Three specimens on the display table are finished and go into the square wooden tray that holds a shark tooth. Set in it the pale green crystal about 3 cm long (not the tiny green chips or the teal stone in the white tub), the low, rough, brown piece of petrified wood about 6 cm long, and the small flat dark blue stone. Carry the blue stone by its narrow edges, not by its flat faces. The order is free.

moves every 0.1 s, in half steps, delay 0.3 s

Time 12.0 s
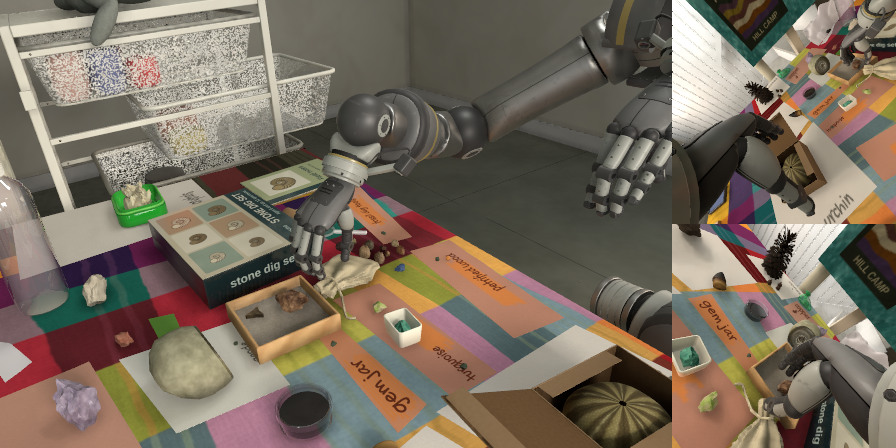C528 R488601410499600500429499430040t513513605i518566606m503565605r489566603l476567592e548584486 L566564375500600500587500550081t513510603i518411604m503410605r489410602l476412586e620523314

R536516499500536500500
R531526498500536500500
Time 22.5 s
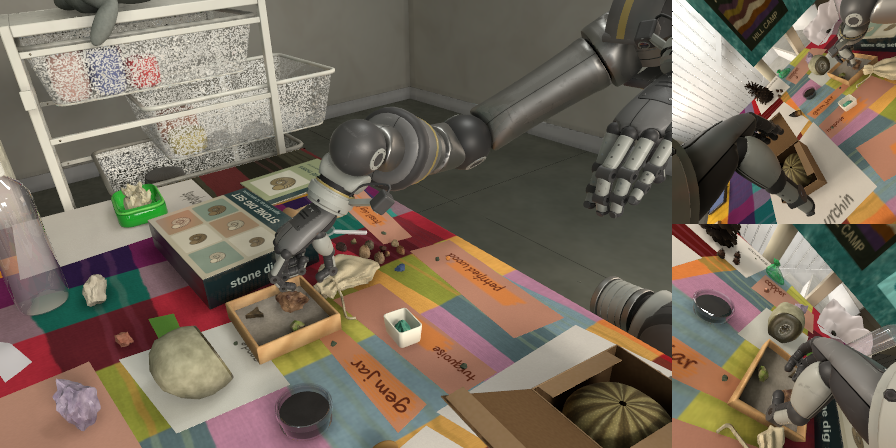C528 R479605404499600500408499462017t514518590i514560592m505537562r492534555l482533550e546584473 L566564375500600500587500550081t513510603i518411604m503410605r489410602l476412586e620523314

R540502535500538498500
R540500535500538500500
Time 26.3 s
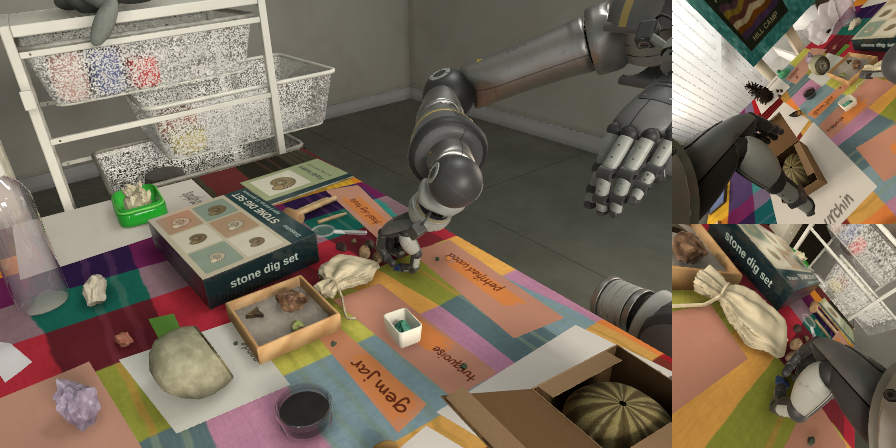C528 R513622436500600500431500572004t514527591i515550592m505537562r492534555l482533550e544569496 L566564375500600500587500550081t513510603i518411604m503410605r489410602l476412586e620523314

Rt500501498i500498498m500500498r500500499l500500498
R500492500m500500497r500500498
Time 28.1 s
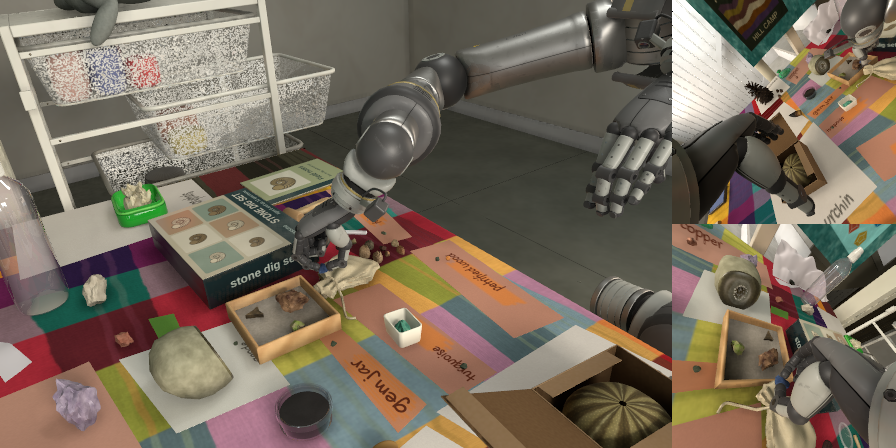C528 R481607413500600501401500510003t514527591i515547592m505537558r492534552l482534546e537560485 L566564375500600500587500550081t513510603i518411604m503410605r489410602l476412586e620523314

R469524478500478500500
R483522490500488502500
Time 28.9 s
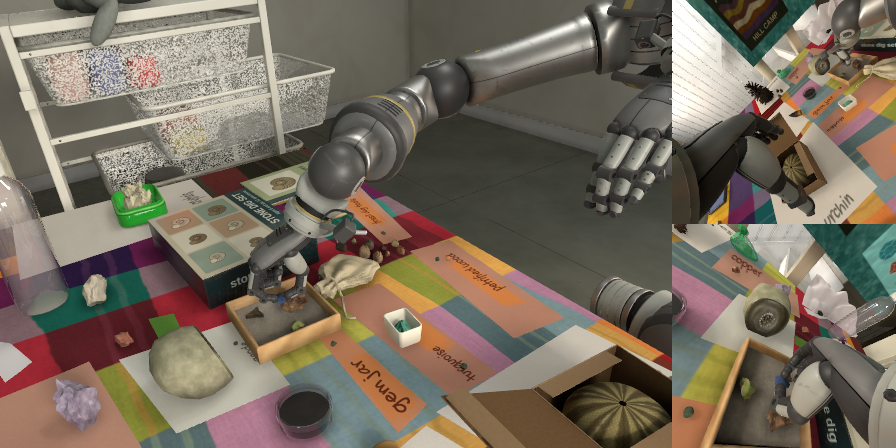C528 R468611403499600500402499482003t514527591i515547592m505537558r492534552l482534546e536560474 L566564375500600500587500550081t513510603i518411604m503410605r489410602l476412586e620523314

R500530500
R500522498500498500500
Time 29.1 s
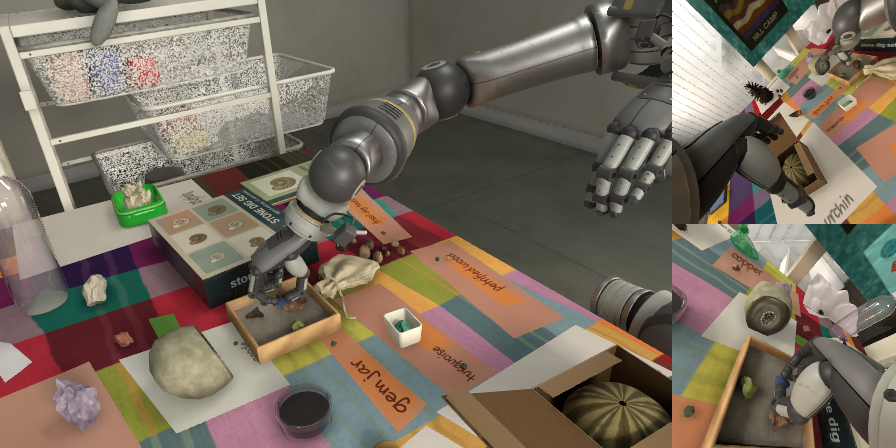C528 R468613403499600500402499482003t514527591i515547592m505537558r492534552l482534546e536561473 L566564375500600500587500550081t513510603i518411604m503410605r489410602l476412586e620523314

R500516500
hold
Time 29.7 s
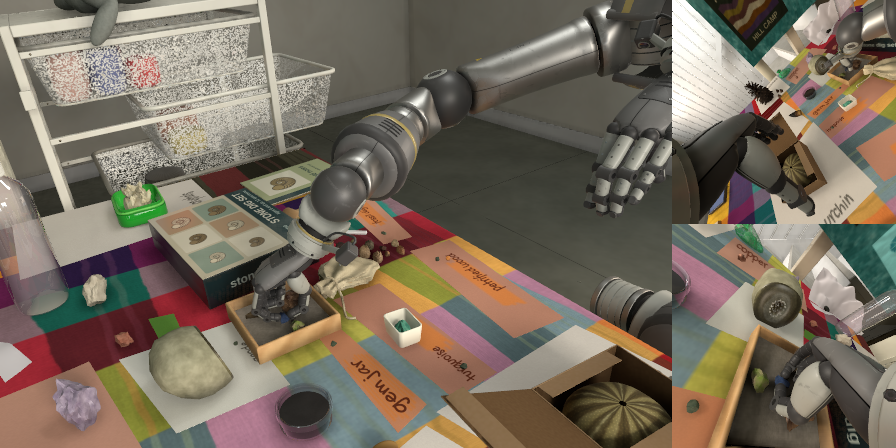C528 R468619403499600500402499481003t514527591i515547592m505537558r492534552l482534546e537564472 L566564375500600500587500550081t513510603i518411604m503410605r489410602l476412586e620523314

Rt500501500i500499500
R500498500t500499500i500501500
hold
R500498500t500499500i500502500
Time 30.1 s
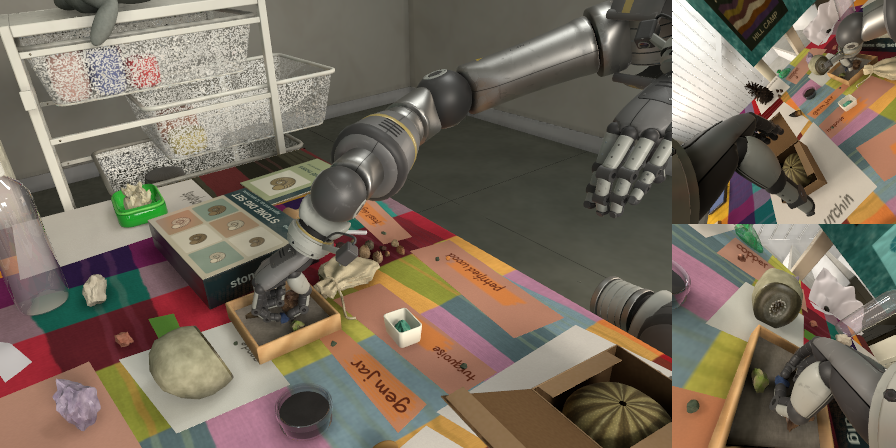C528 R468619403499600500402499482003t514527591i515547592m505537558r492534552l482534546e537564472 L566564375500600500587500550081t513510603i518411604m503410605r489410602l476412586e620523314

R500498500t500498500i500503500
R500496500t500495500i499507500m500500502r500500502l500500501
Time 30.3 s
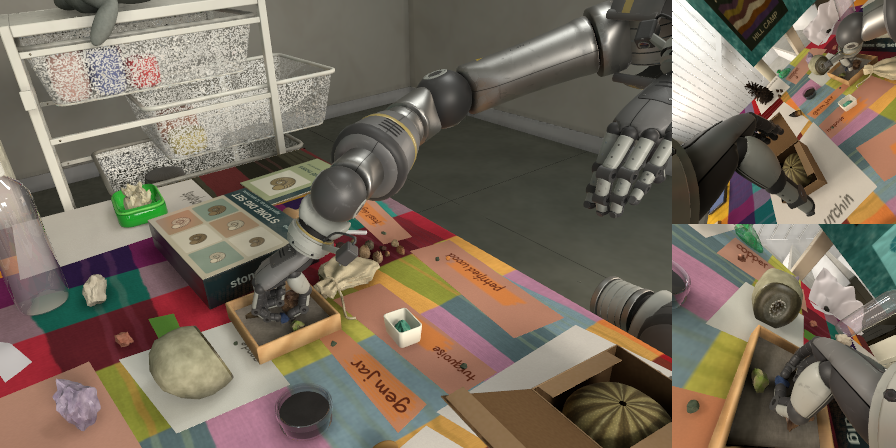C528 R468619403499600500402499482003t514526591i515547592m505537558r492534552l482534546e537564472 L566564375500600500587500550081t513510603i518411604m503410605r489410602l476412586e620523314

R500486500t500493500i499509500m500500503l500499502
R500470500t499490501i498511500m500500504
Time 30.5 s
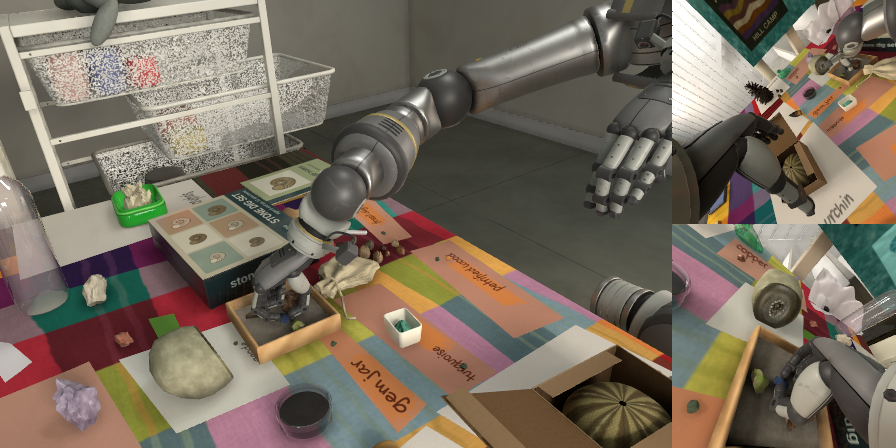C528 R468619403499600500402499481004t514526591i515548592m505537558r492534552l482534546e537564472 L566564375500600500587500550081t513510603i518411604m503410605r489410602l476412586e620523314

R500452500t499490500i499511499r500500502l500499502
R502438502t499489501i499511499e494468513
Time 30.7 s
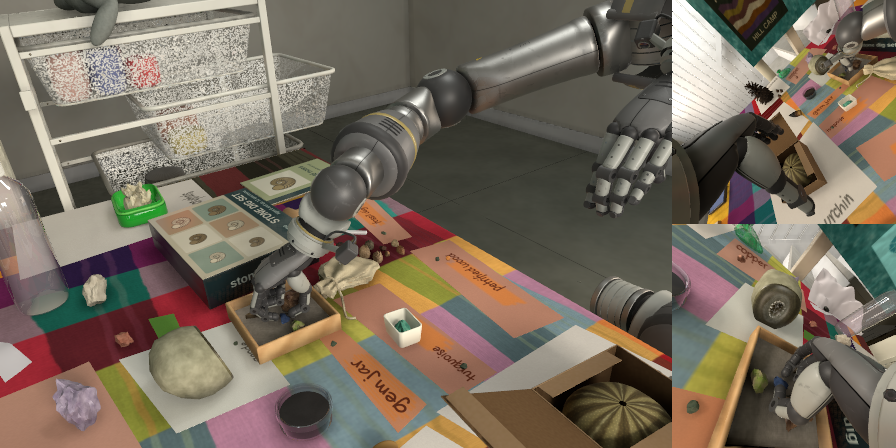C528 R468619403499600500402499481007t514524591i515551592m505537558r492534552l482534547e537564472 L566564375500600500587500550081t513510603i518411604m503410605r489410602l476412586e620523314

R508424513500498500500t499489505i499511503e494462528
R518416529500496498500t499488508i499511507l500500501e498462546
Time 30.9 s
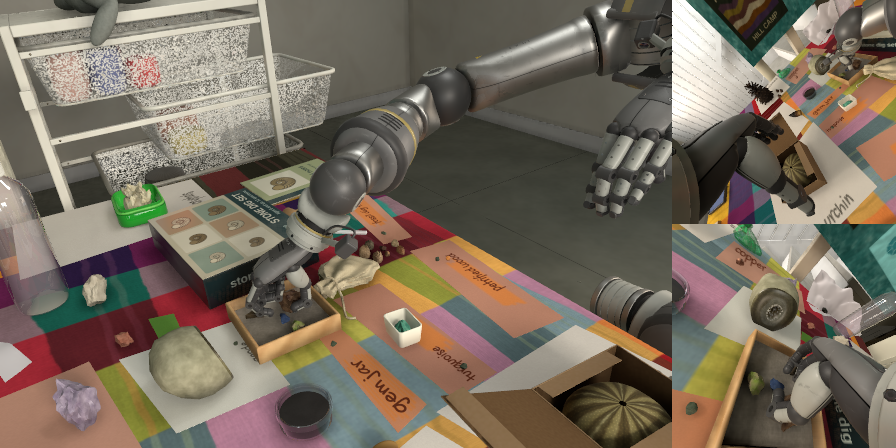C528 R468616403499600500402499482016t514519591i514558592m505536561r492534553l482533548e536562473 L566564375500600500587500550081t513510603i518411604m503410605r489410602l476412586e620523314

R530426548500494498500t500489511i500511511r500500501e505468567
R540442564500494500500t501489508i500511510
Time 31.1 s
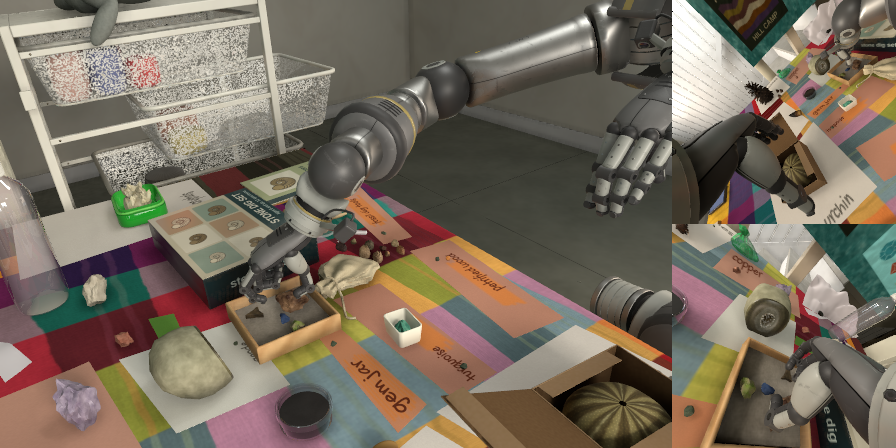C528 R468609403499600500402499482025t513512591i514564591m505537562r492534554l482533549e536559474 L566564375500600500587500550081t513510603i518411604m503410605r489410602l476412586e620523314

R547456575500494500500t502490504i500510506
R548464579500494500500t500492500i500509501
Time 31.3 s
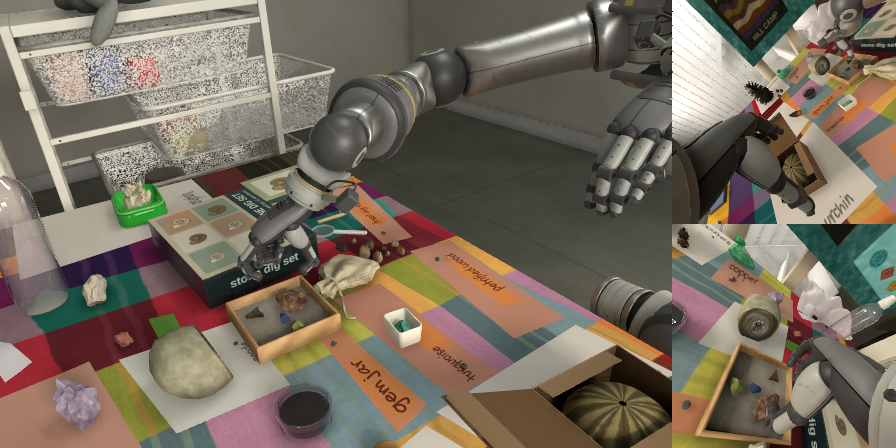C528 R470600406499600500402499480036t513506596i513572595m505537562r492534555l482533549e535555479 L566564375500600500587500550081t513510603i518411604m503410605r489410602l476412586e620523314

R547472575500494498500t499495500
R542476566500494498500t499497500
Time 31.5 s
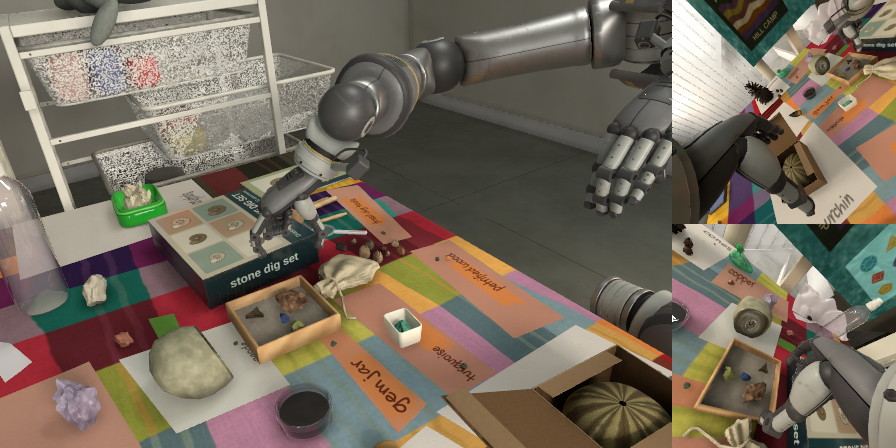C528 R474593413499600500402499478048t513498603i513580603m505537562r492534555l482533550e537552488 L566564375500600500587500550081t513510603i518411604m503410605r489410602l476412586e620523314

R533480553
R525484540500496500500
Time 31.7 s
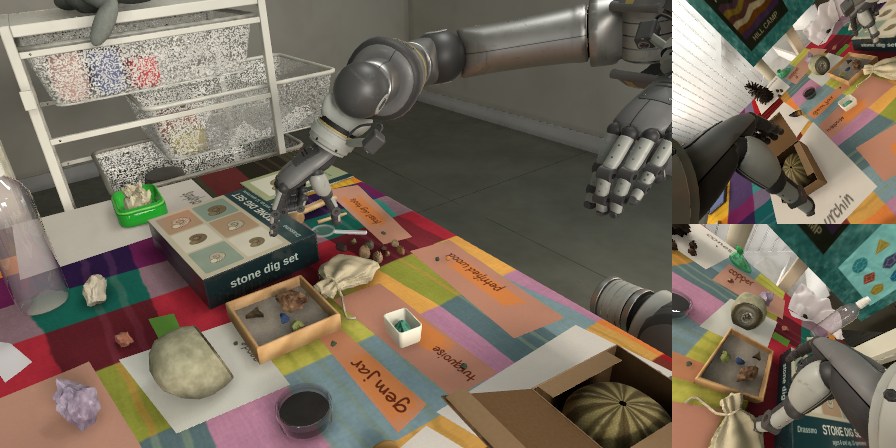C528 R480589422499600500403499476056t514493604i512586604m505537562r492534556l482533550e540551498 L566564375500600500587500550081t513510603i518411604m503410605r489410602l476412586e620523314

R513492522
hold
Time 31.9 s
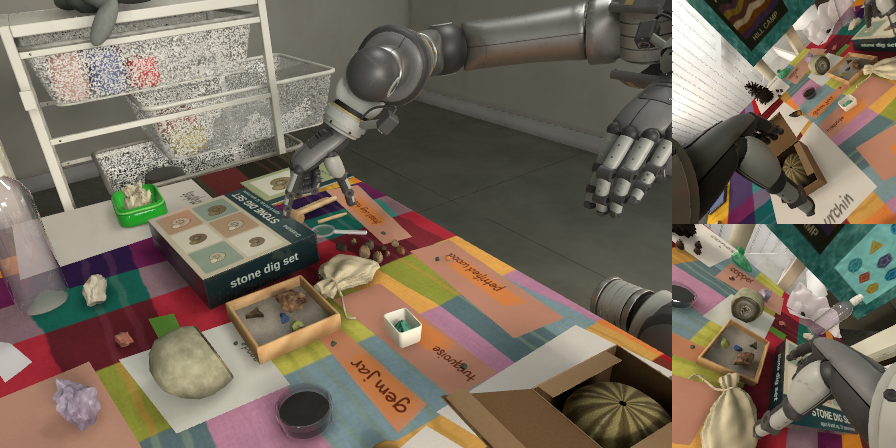C528 R484586429499600500404499474060t513490603i513588604m505537562r492534556l482533550e543549506 L566564375500600500587500550081t513510603i518411604m503410605r489410602l476412586e620523314

R500500500
hold
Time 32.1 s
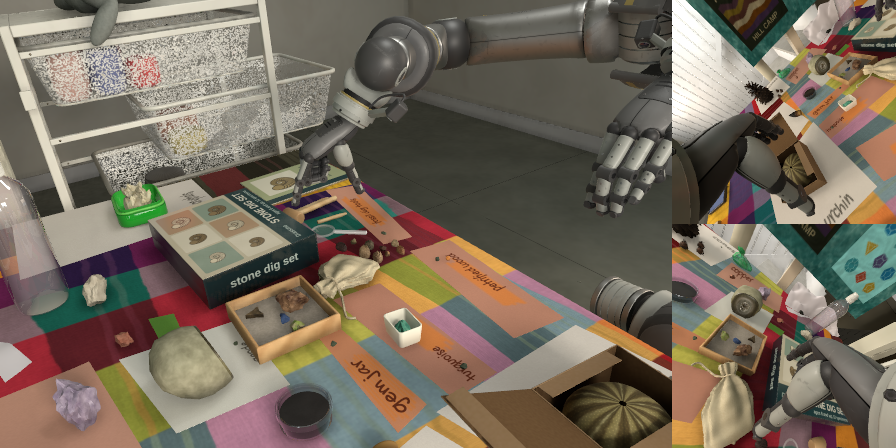C528 R487585434499600500404499472061t513489603i513589604m505537562r492534556l482533550e546548511 L566564375500600500587500550081t513510603i518411604m503410605r489410602l476412586e620523314

hold
hold
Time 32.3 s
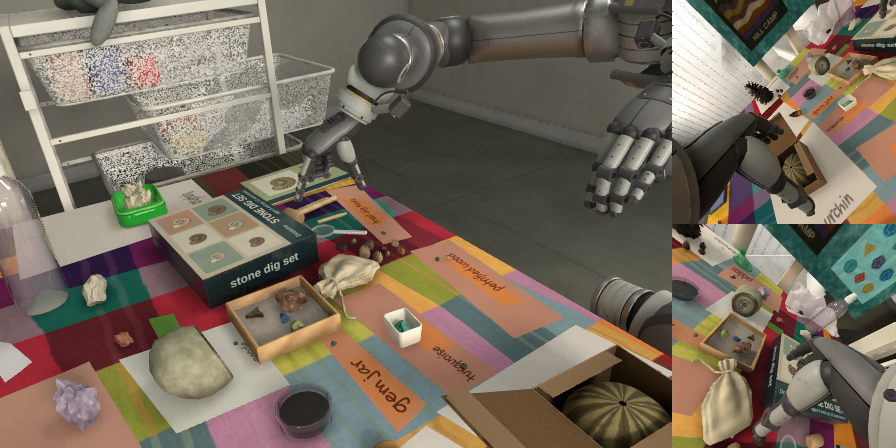C528 R488584435499600500404499472060t513490603i513589604m505537562r492534556l482533550e547548512 L566564375500600500587500550081t513510603i518411604m503410605r489410602l476412586e620523314

hold
hold
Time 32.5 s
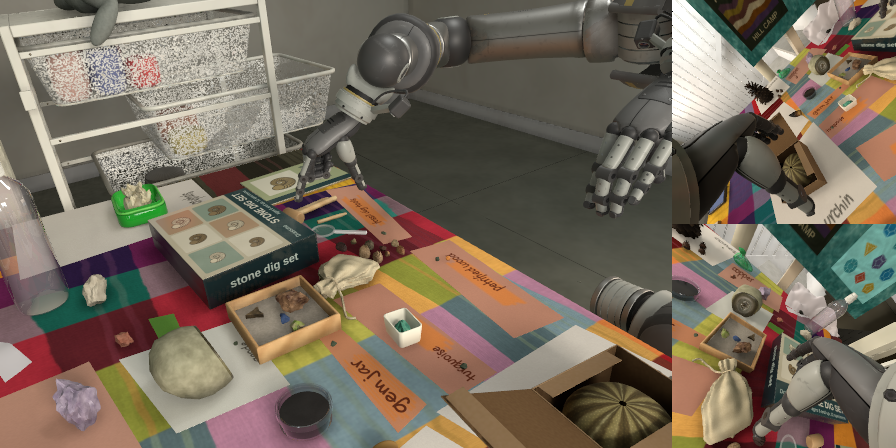C528 R488584435499600500404499472060t513490603i513589604m505537562r492534556l482533550e547548512 L566564375500600500587500550081t513510603i518411604m503410605r489410602l476412586e620523314

hold
hold
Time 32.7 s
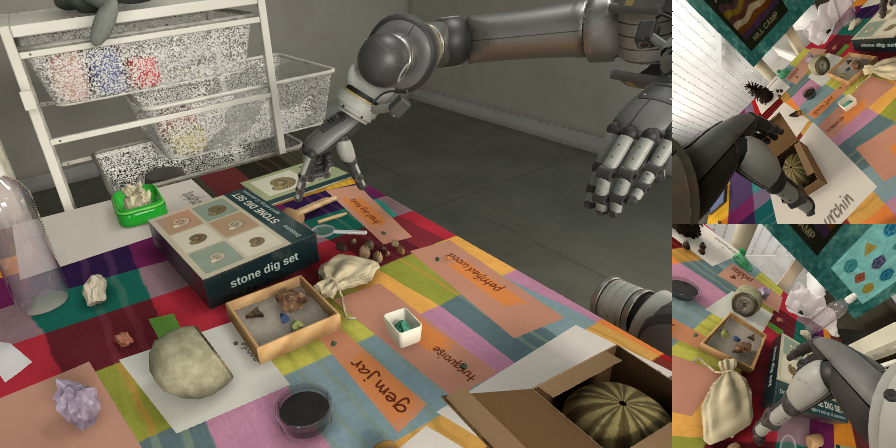C528 R488584435499600500404499472060t513490603i513589604m505537562r492534556l482533550e547548512 L566564375500600500587500550081t513510603i518411604m503410605r489410602l476412586e620523314

hold
hold
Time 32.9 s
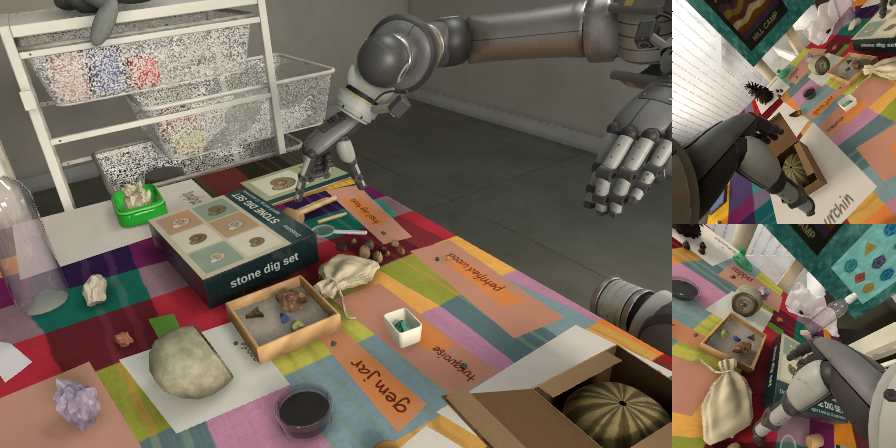C528 R488584435499600500404499472060t513490603i513589604m505537562r492534556l482533550e547548512 L566564375500600500587500550081t513510603i518411604m503410605r489410602l476412586e620523314

hold
hold
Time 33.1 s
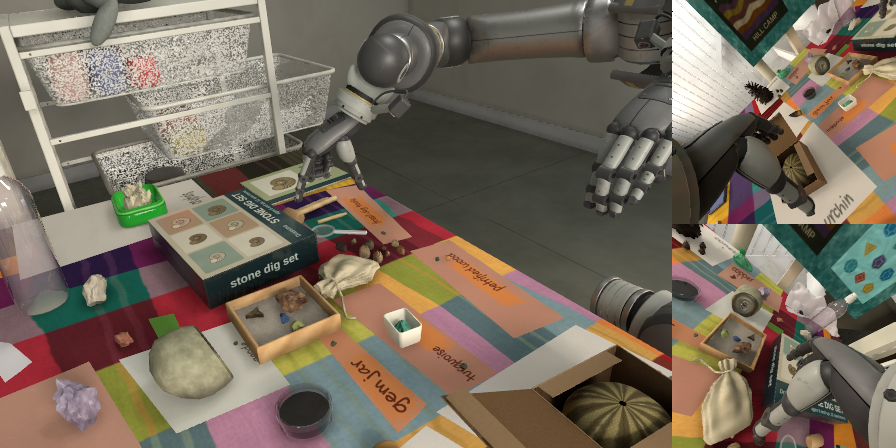C528 R488584435499600500404499472060t513490603i513589604m505537562r492534556l482533550e547548512 L566564375500600500587500550081t513510603i518411604m503410605r489410602l476412586e620523314

done
